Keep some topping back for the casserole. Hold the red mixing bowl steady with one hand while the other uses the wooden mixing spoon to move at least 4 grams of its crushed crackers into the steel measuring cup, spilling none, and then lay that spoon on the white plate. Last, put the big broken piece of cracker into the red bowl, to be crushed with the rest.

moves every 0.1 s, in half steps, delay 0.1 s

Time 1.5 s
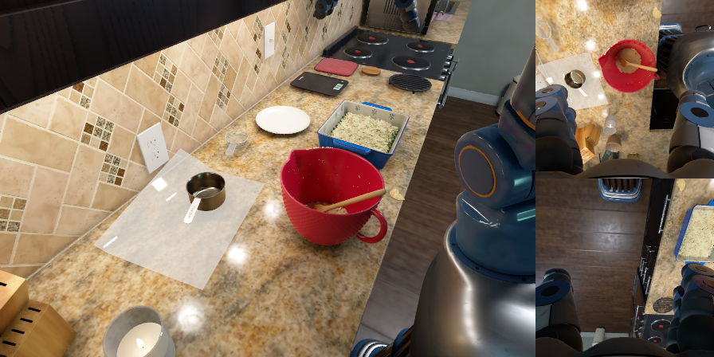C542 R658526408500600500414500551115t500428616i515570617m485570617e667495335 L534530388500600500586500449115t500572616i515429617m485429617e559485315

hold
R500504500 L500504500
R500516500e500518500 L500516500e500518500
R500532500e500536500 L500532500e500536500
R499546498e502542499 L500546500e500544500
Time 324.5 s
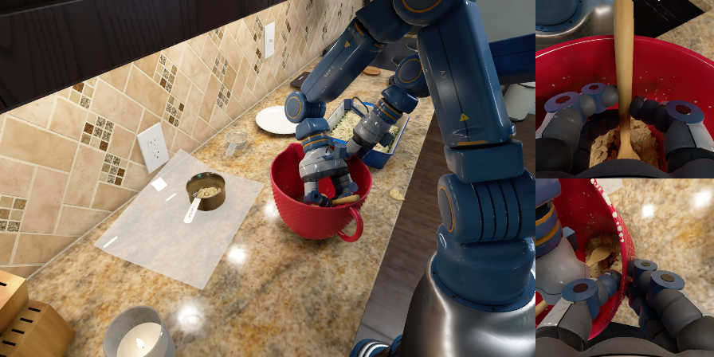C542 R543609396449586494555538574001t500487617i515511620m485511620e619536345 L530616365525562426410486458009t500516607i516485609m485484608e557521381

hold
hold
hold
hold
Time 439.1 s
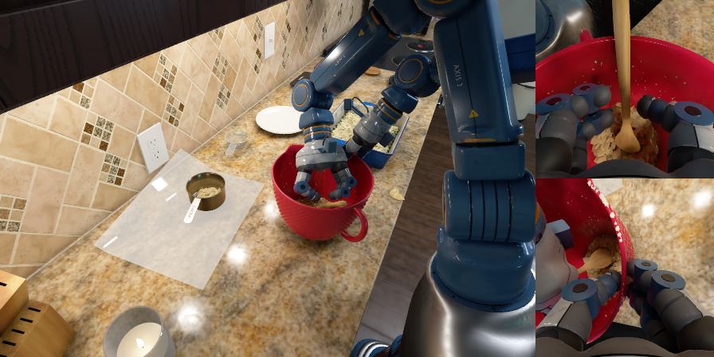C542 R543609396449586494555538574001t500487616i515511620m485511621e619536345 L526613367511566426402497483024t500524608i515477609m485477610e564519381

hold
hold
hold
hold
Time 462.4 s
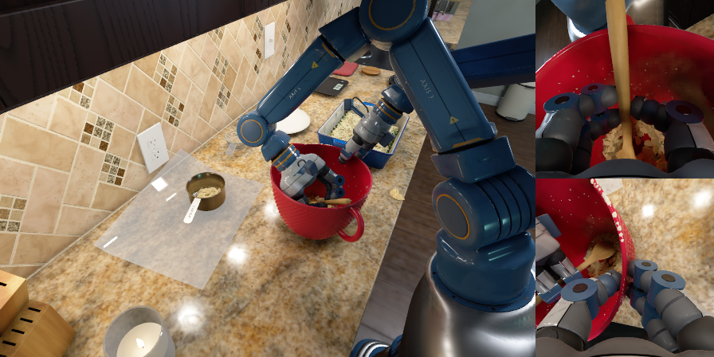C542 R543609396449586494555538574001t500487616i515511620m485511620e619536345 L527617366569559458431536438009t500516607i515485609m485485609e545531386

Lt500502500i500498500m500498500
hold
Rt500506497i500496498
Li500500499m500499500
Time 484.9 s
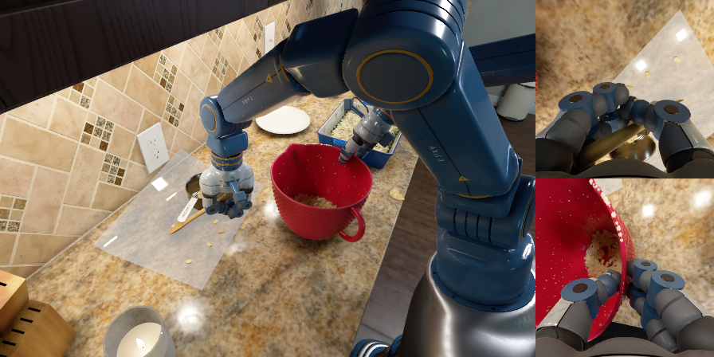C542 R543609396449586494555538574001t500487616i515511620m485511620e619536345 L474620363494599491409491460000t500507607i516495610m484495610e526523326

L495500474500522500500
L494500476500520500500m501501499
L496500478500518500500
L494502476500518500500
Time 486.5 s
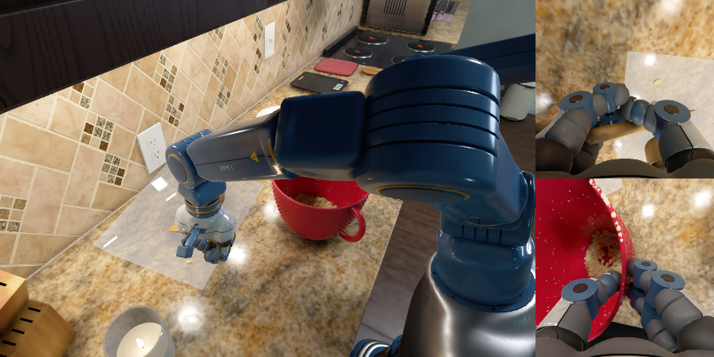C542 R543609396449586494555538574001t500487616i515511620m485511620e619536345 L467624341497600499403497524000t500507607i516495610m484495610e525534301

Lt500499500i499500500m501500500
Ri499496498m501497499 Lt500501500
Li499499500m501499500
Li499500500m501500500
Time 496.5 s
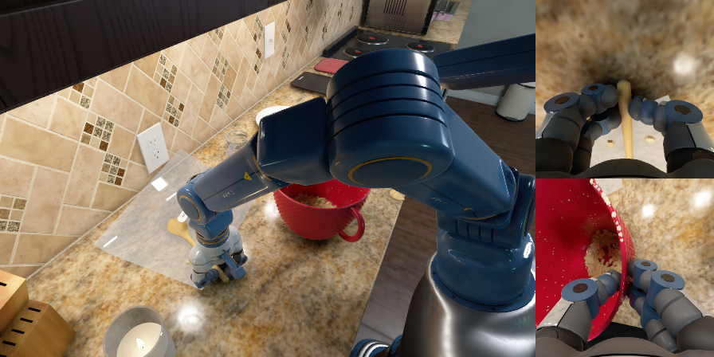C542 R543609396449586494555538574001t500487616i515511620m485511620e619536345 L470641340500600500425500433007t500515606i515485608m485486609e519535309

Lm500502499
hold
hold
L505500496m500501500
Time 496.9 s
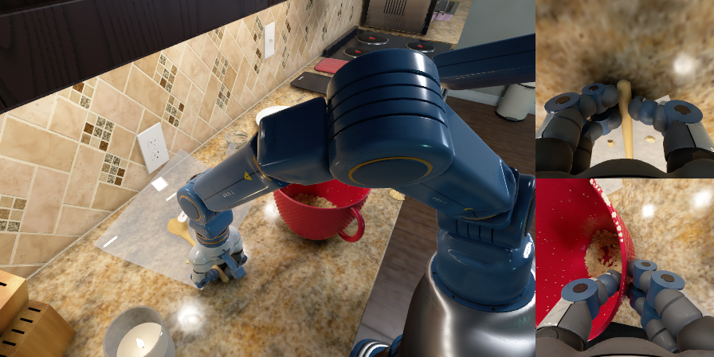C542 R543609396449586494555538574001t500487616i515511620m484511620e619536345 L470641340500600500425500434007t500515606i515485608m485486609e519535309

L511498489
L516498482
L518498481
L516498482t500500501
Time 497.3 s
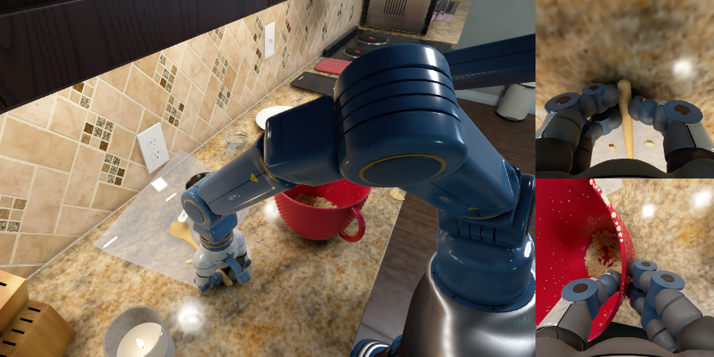C542 R543609396449586494555538574001t500487616i515511620m484511620e619536345 L473641337500600500425500434006t500515606i515485609m485486609e521534308

L516500482
L512500486
hold
hold
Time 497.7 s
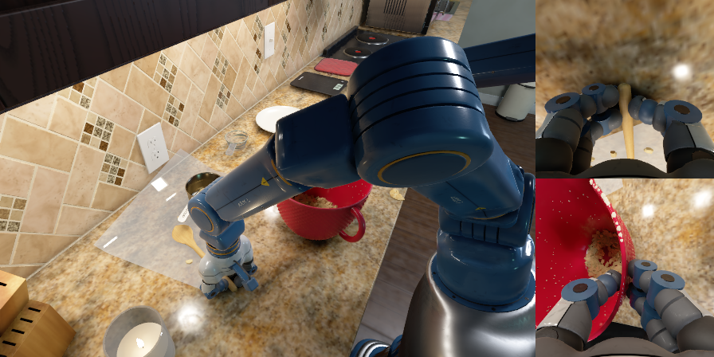C542 R543609396449586494555538574001t500487616i515511620m484511620e619536345 L475641334500600500425500433007t500515607i515485609m485487609e523532306

Lm500499500
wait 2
Lm500501500
Lt500501500i500499500m500501500
Lt500502500i500498500m500499500
Lt500503500i500497500m500497500
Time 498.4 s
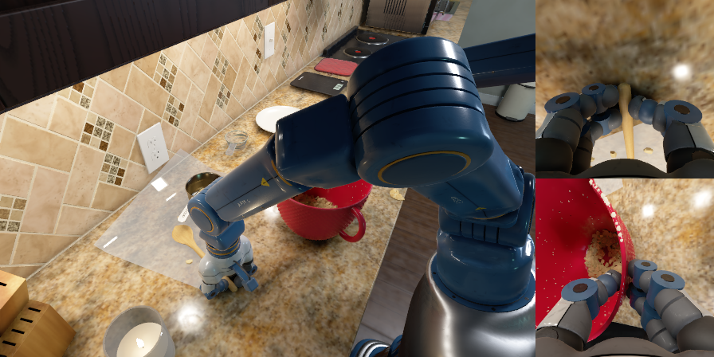C542 R543609396449586494555538574001t500487616i515511620m484511620e619536345 L475641334500600500425500433007t500515607i515485609m485486609e523532306

Lt500503500i500497500m500496500
Lt500506500i500494500m500493500
Li500496501
hold
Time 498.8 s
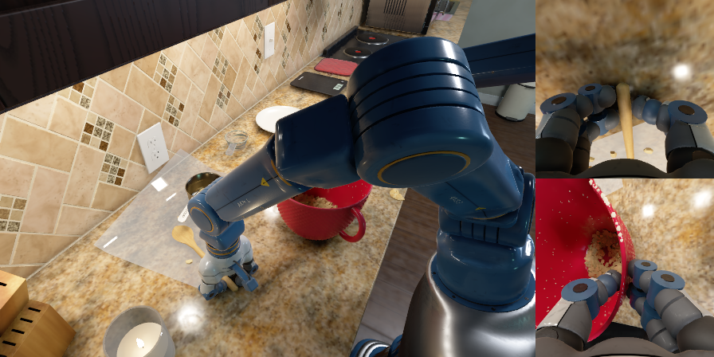C542 R543609396449586494555538574001t500487616i515511620m484511620e619536345 L475641334500600500425500433016t500520607i515481608m485482609e523532306

Li500498501
Lm500499501
hold
L498498501500498500500
L492496509500496500500
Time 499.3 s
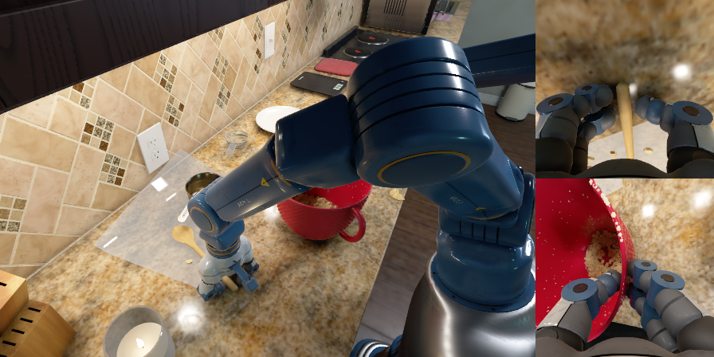C542 R543609396449586494555538574001t500487616i515511620m484511620e619536345 L475641334500600500425500433021t500522607i515479609m485479609e523532306

L482494519499496498500t500501501
L475496527499496498500
L471500531500498500500
L471502531
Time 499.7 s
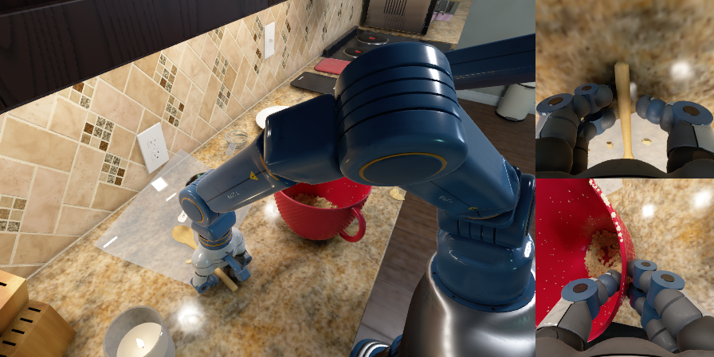C542 R543609396449586494555538574001t500487616i515511620m484511620e619536345 L471640338501600500427500431022t500523608i515479609m485479610e521534308

L474502528
L480502523
L487504515
Ri500497498m501497499 L493504508
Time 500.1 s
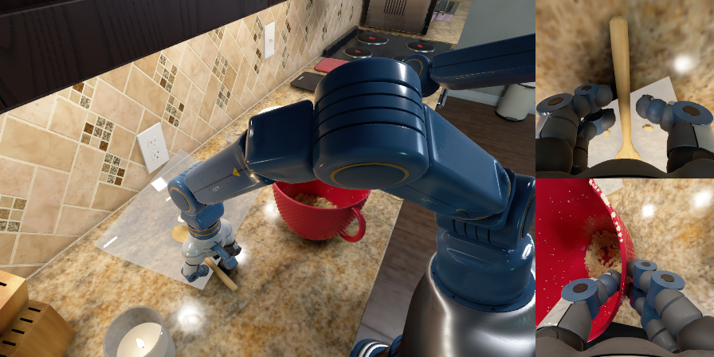C542 R543609396449586494555538574001t500487616i515511620m484511620e619536345 L466641344501600500427500431022t500523608i515479609m485479610e517538311

hold
hold
hold
hold
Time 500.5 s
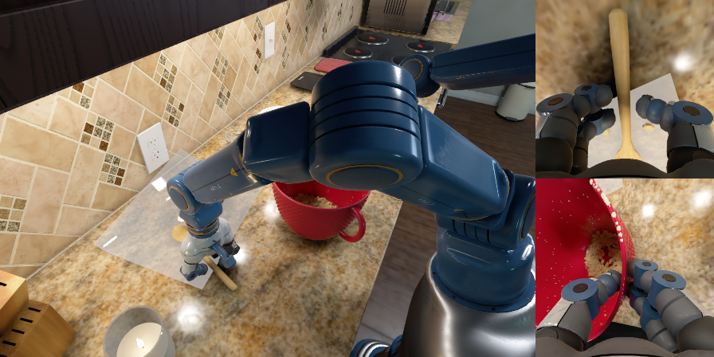C542 R543609396449586494555538574001t500487616i515511619m485511621e619536345 L465641345500600500427500431022t500523608i515479609m485479610e516539312

hold
hold
hold
Lt500500499
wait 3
Lt500499501i500502500m500502500
Lt500496501i500505500m500505500
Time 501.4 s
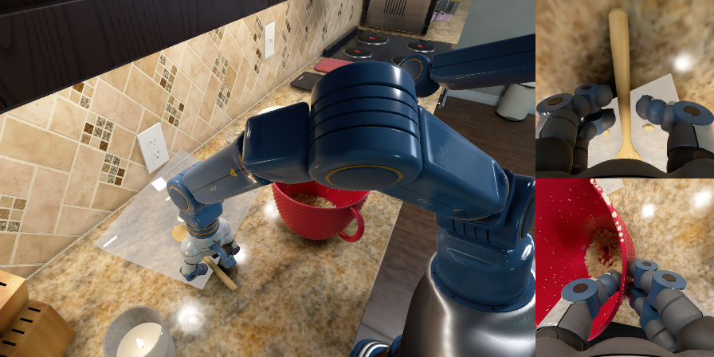C542 R543609396449586494555538574001t500487616i515511619m485511621e619536345 L465641345500600500427500431022t500523607i515479609m485479610e516539312

Li500505500m500505500
Lt500495500i500505500m500506500
Lt500495500i500505500m500506500
Lt500495500i500506501m500507501
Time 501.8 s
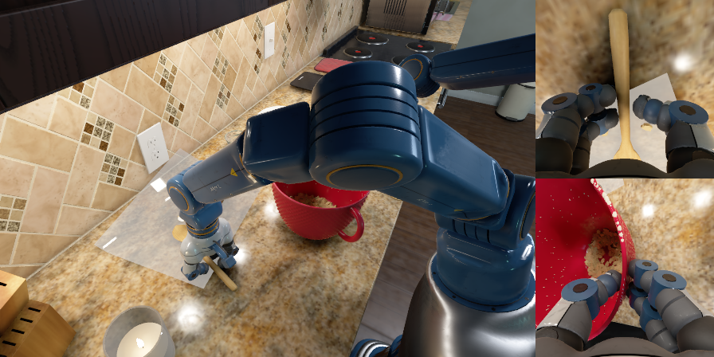C542 R543609396449586494555538574001t500487616i515511619m485511620e619536345 L465641345500600500427500431014t500519608i515483610m485483610e516539312

Lt500495500i500507502m500507502
Lt500500499i500507501m500501499
Lt500501500
Lt500497498i500502498m500503498
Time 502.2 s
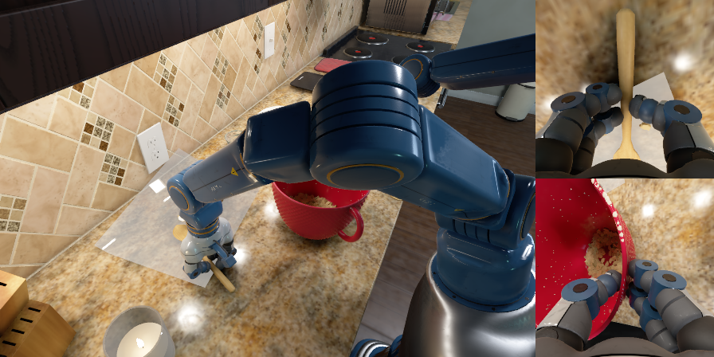C542 R543609396449586494555538574001t500487616i515511619m485511620e619536345 L465641345500600500427500431005t500516609i515489612m485488612e516538312

Lt500495497i500502497m500504499
hold
Lt500496498
hold
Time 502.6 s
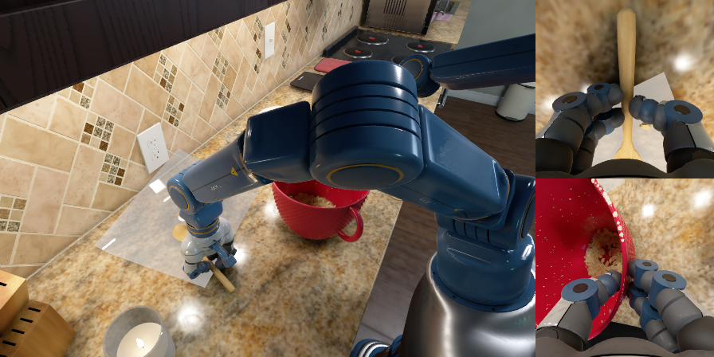C542 R543609396449586494555538574001t500487616i515511619m485511620e619536345 L465641345500600500427500431004t500515608i515489611m485489611e516539312

hold
L500500500
L500498500
L500496500
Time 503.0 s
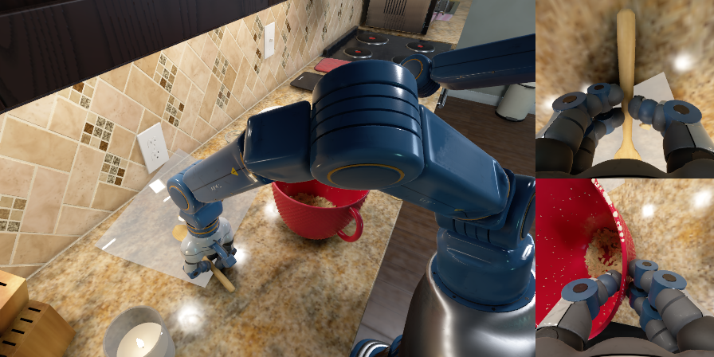C542 R543609396449586494555538574001t500487616i515512619m485511620e619536345 L465640345500600500427500431003t500515607i515490610m485489611e516538312

L500492500m500504498
L500490500
L500492500
L500496500t500497498i500503498m500504497
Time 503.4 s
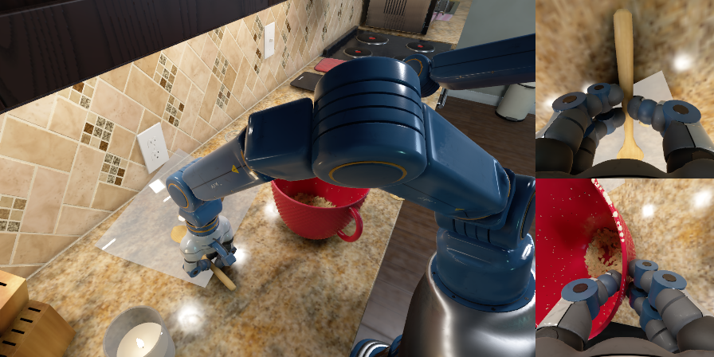C542 R543609396449586494555538574001t500487616i515512619m485511620e619536345 L465639345500600500427500431002t500514607i515490611m485490611e517538312

hold
hold
L496498495498506504500
L492496493495514506500
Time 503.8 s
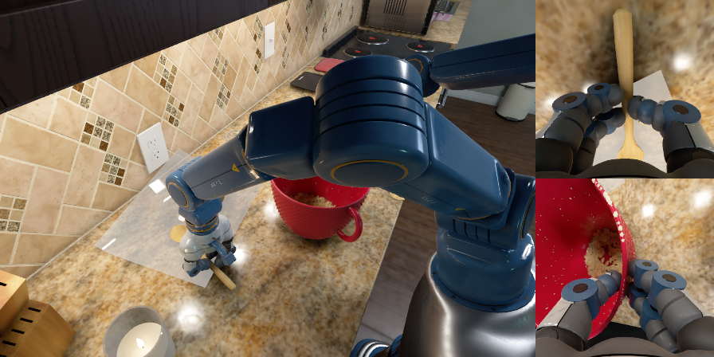C542 R543609396449586494555538574001t500487616i515512619m485511620e619536345 L465639345500600500427500432002t500514607i515490611m485490611e517537311

L489496489492522509500
L486496485491528512500
L485496484490530513500i500503499m500505496
L485494484490530513500
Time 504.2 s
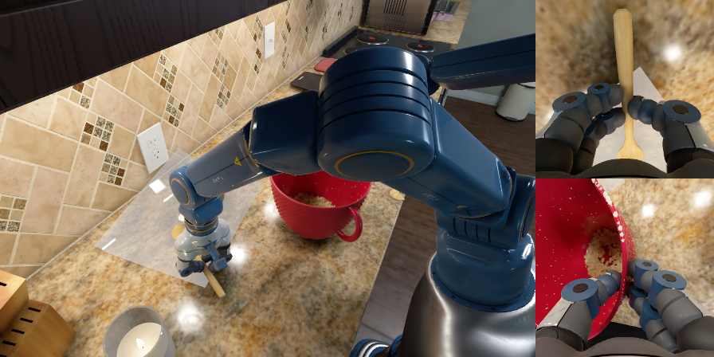C542 R543609396449586494555538574001t500487616i515512619m485511620e619536345 L462638342492600495416490446002t500514607i515490611m485490611e518536312

L485494484490532513500
L485494484490532513500
Ri501496499m499497498 L484496482490530513500
L485496484490530513500
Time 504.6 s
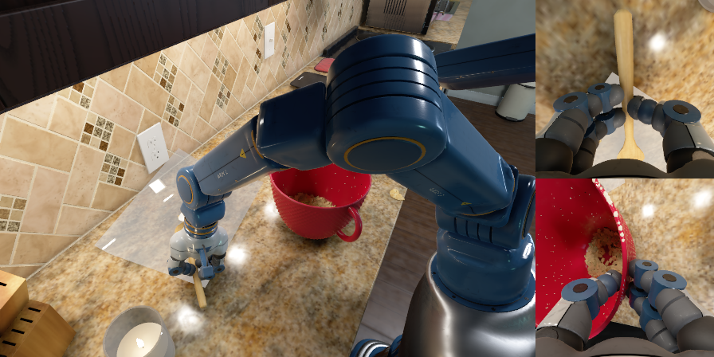C542 R543609396449586494555538574001t500487616i515512619m485511620e619536345 L459637338480598490408478469002t500514607i515490611m485490611e519534313

L485494484490530513500
L485494484490530513500
L483496491491532515500
L483498501492532516500
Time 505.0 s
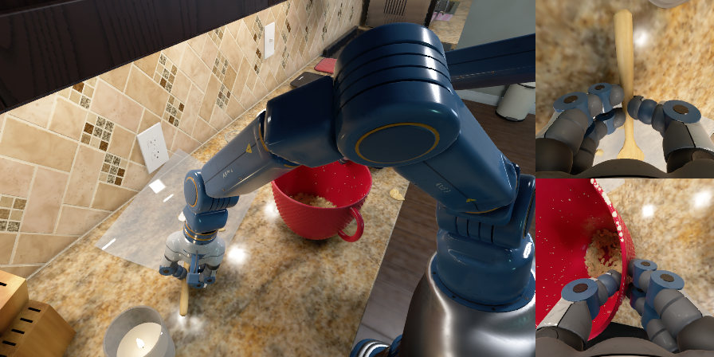C542 R543609396449586494555538574001t500487616i515511620m484511620e619536345 L455636335468594489406467493002t500514607i515490611m485490611e521532313

L485498514497530515500
Rm500497499 L484498525501530517500e503490523
L484500528501530517500
L485498529501530517500m500506495
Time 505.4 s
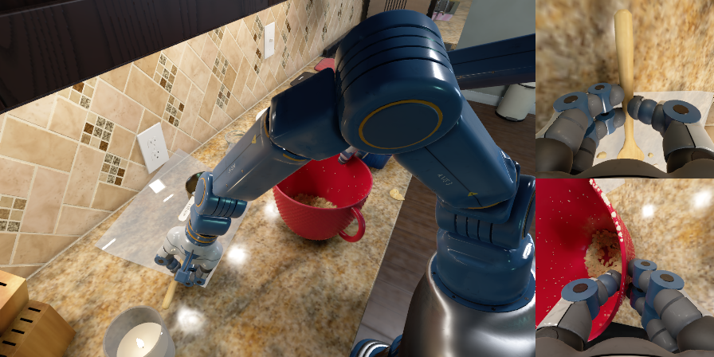C542 R543609396449586494555538574001t500487616i515511620m484511620e619536345 L451636338454589496412456516002t500514607i515490611m485490611e522530316

L489500529501526514500
L491500527500522513500
L497500525502514509500
L502502522501506504500
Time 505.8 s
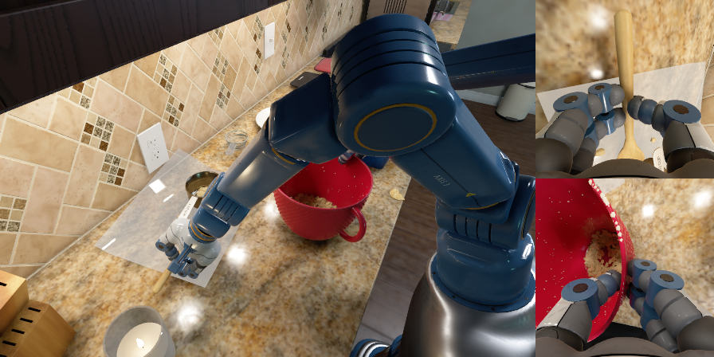C542 R543609396449586494555538574001t500487616i515511620m485511620e619536345 L449636345446584505421447531002t500514608i515490611m485490611e521531317

L503502513i501501499
hold
hold
L499498498
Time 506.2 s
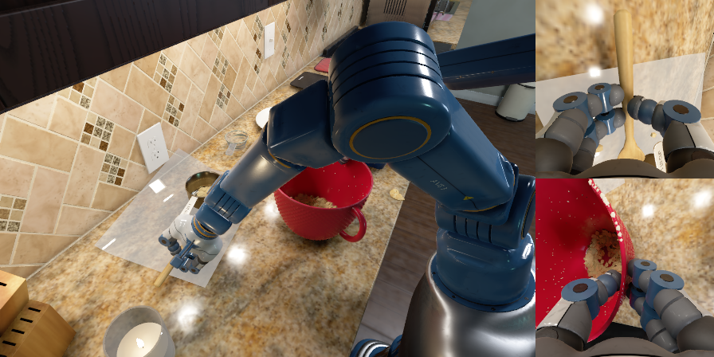C542 R543609396449586494555538574001t500487616i515511620m485511620e619536345 L450637347445583506422446532002t500514607i515490611m485490611e520532315

hold
hold
L503498500
Ri499497499m501498499 L510498503500502500500
L518500504500504500500
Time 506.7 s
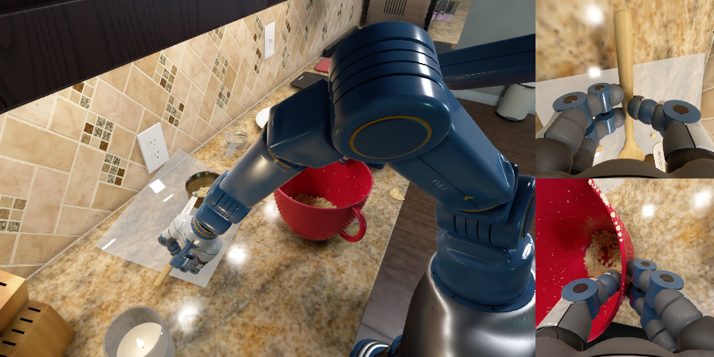C542 R543609396449586494555538574001t500487616i515511620m485511620e619536345 L450636347445583506422446532002t500514607i515490611m485490611e520532315

L521500504498506501500
L521498507498506501500
L521498507
L519498505500504500500
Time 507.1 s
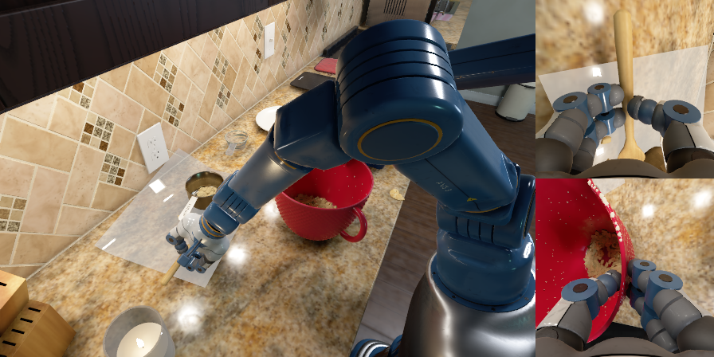C542 R543609396449586494555538574001t500487616i515510620m485511620e619536345 L454636348445583508424446536002t500514607i515490611m485490611e522531313

L513496500499502496500
L504494495498496491500
L499494493496488488500
L498494491496484485500
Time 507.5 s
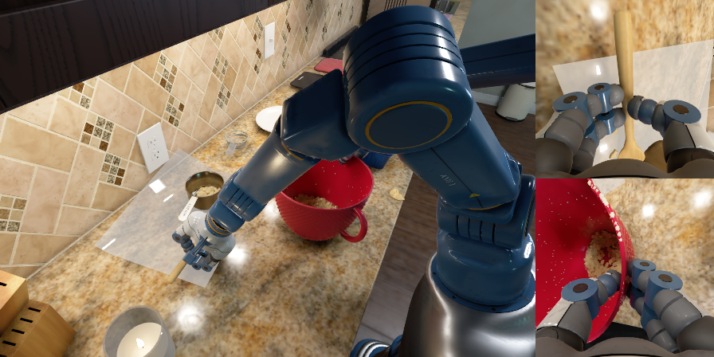C542 R543609396449586494555538574001t500487616i515510620m485511620e619536345 L456636348447585507422449536002t500514607i515490611m485490611e523528317

L498494491498482484500e501492530
L501498489498478478500e492510483
L506502485498474474500e485522464
L509502488496474472500
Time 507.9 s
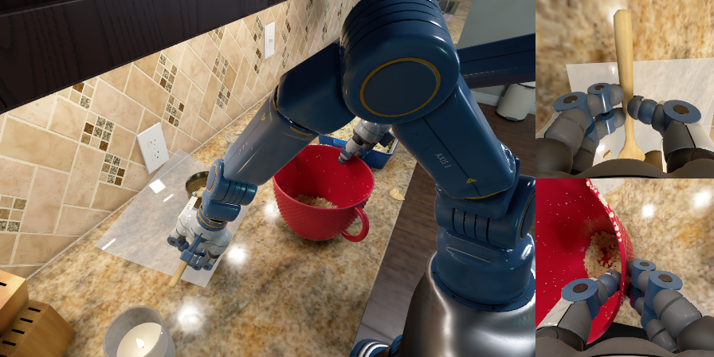C542 R543609396449586494555538574001t500487616i515510620m485511620e619536345 L456635346458591498412460525002t500514607i515490611m485490611e523527323

L507502489496474472500
L507502492499474473500
L506500495499476473500
L506500501501476472500
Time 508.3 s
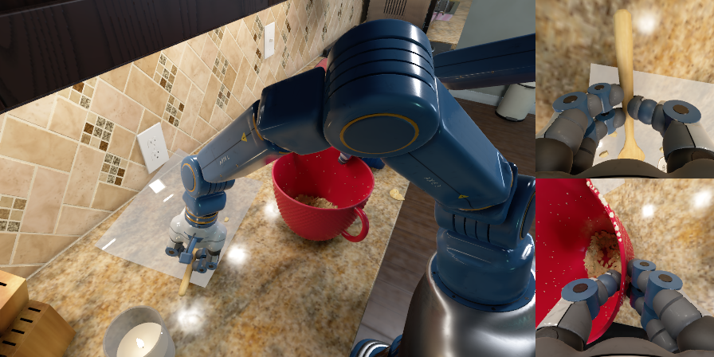C542 R543609396449586494555538574001t500487616i515510620m485511620e619536345 L457635343479597490402480507002t500514607i515490611m485490611e519533317

L506500505503476472500
L505500506503476472500
L505500506502478473500
L506500508502478473500
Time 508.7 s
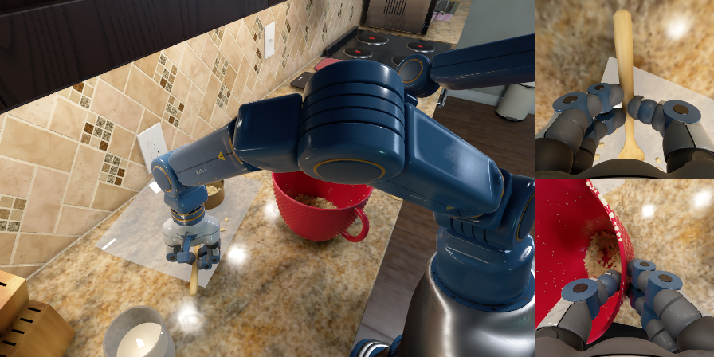C542 R543609396449586494555538574001t500487616i515510620m485511620e619536345 L459635344503599490401502489002t500514607i515490611m485490611e513541315

L505498509503476472500
L504498512505476471500t500498499i501501500
L505498514506478472500
L504498515508480471500
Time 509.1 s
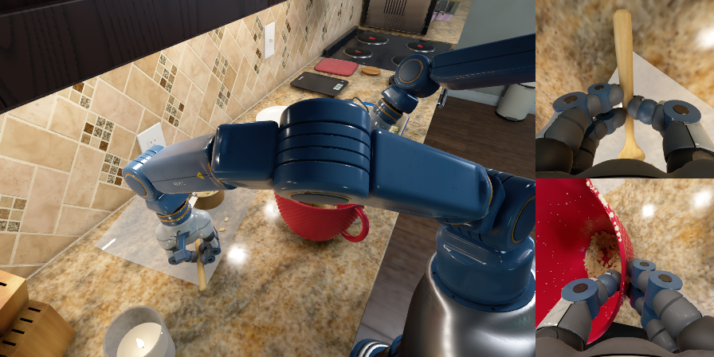C542 R543609396449586494555538574001t500487616i515510620m485511620e619536345 L460635346526597495407523472002t500514608i515490611m485490611e508550316

L504498518508482471500
L504500518508484474500
L501500517505488481500
L496500518505490486500
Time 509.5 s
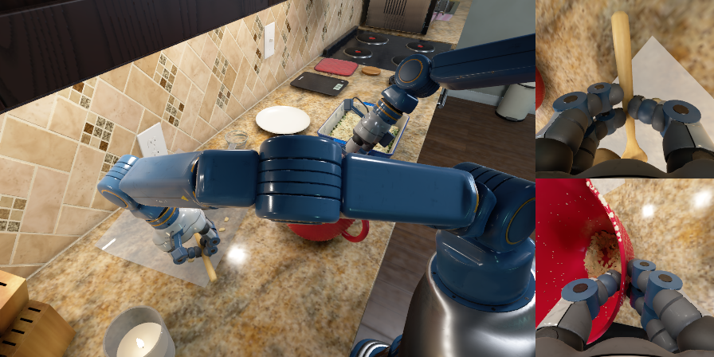C542 R543609396449586494555538574001t500487616i515510620m485511620e619536345 L460635350545589506419544462002t500514608i515490611m484491610e503561318

L496502518504494492500
L497502510
hold
L500498500
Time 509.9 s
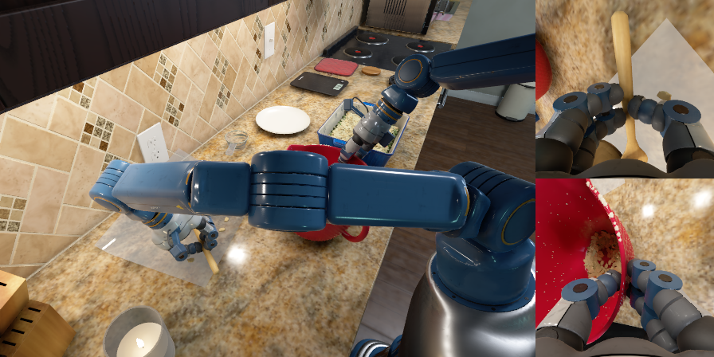C542 R543609396449586494555538574001t500487616i515510620m485511620e619536345 L460635353551585510424551459002t500514608i515490611m484491610e501566320

hold
hold
hold
hold
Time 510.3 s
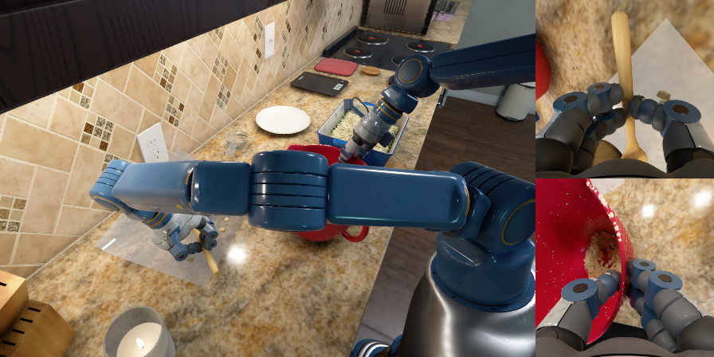C542 R543609396449586494555538574001t500487616i515510620m485511620e619536345 L460635353551585510424550459002t500515608i515490611m484491610e501566320

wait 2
L502500506500492500500
L505500509500482500500
L508500514501474502500
L511500517501470502500
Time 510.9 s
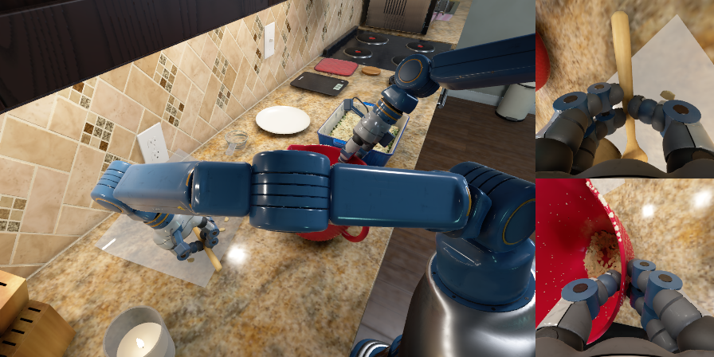C542 R543609396449586494555538574001t500487616i515510620m485511620e619536345 L460635354550585515428550453002t500515608i515490611m484491610e501565319

L510500520503466500500e512474483
L509500521503464500500e512474483
L503500520501464502500t500497499i499501499m501506496
L499500518500464500500
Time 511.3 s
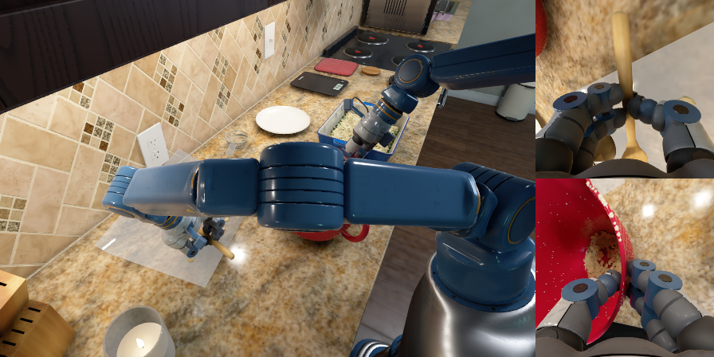C542 R543609396449586494555538574001t500487616i515510620m485511620e619536345 L462636359544586528442550436002t500515608i515490612m484491610e504560315

L498500517500464500500
L497500515500466500500
Ri500497498m500497499 L492498509500468500500t500497498i500502500
L488498501501472502500
